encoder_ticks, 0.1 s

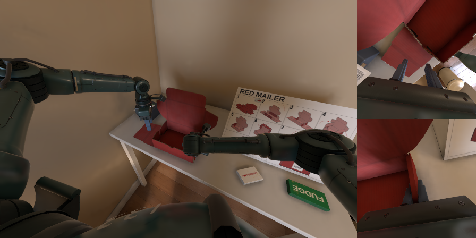R joints 78 6 -106 96 37 -86 109, 486 23 29, 62 -10 -77, -16 -99 0, 9. L joints 105 48 -121 89 104 -70 -33, 499 284 92, -3 -5 -100, -93 -36 4, 45. Torso joints 352. Base. Camera 111 23 509, 73 21 -65, 27 -96 0
2932,2120,843,3136,2473,1075,3292,9,3244,2597,673,3065,3234,1246,1669,45,352,0,0,2048

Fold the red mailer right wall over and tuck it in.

2936,2154,838,3165,2464,1086,3287,0,3249,2615,662,3058,3248,1255,1810,45,352,0,0,2048
